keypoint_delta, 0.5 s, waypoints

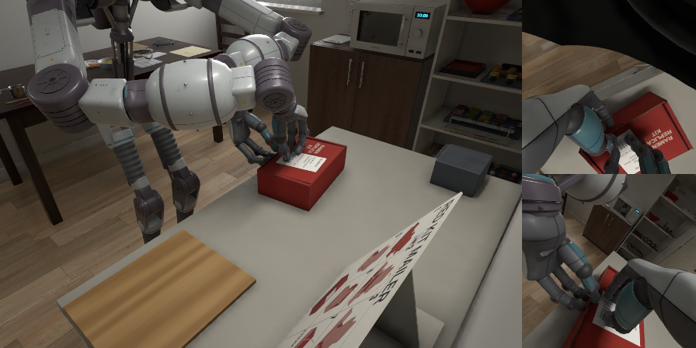R 64 471 835, 1 100 0, 53 -1 85, 24, tips 16 37 152, 29 80 154, 6 82 154. L 18 484 859, 76 43 -49, 36 -91 -22, 16, tips 21 -40 153, 30 -76 155, 6 -77 154. Base. Camera 565, -1 54 84, 100 2 0

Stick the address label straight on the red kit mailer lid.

R498513499494500500499499507t506498501i500501500m500500501 L502501498501496500497504502t500499500i500501500m500500501 B500500500
